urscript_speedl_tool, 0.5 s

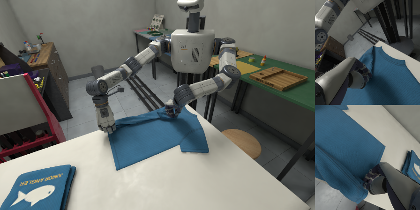R -257 534 563, -11 95 29, 35 31 -88, 0, tips 15 41 124, 21 55 126, 4 55 125, -13 49 122, -27 51 110. L 79 527 632, 0 100 0, 30 0 -96, 0, tips 14 -54 119, 21 -54 125, 3 -52 124, -12 -50 122, -28 -52 109. Base. Camera 1362, -3 58 81, 100 5 0

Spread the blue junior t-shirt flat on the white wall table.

speedl(in_tool([0.000, 0.017, -0.004, -0.11, 0.01, 0.02]), a=5) # right
rq_move(255) # right
set_thumb([0.000, 0.000, 0.000]) # right
set_index([0.000, 0.000, 0.000]) # right
set_middle([0.000, 0.000, 0.000]) # right
set_ring([0.000, 0.000, 0.000]) # right
set_little([0.000, 0.000, 0.000]) # right
speedl(in_tool([0.000, 0.004, 0.005, 0.00, 0.00, -0.07]), a=5) # left
rq_move(255) # left
set_thumb([0.000, 0.000, 0.000]) # left
set_index([0.000, 0.000, 0.000]) # left
set_middle([0.000, 0.000, 0.000]) # left
set_ring([0.000, 0.000, 0.000]) # left
set_little([0.000, 0.000, 0.000]) # left
set_base([0.000, 0.000, 0.000])
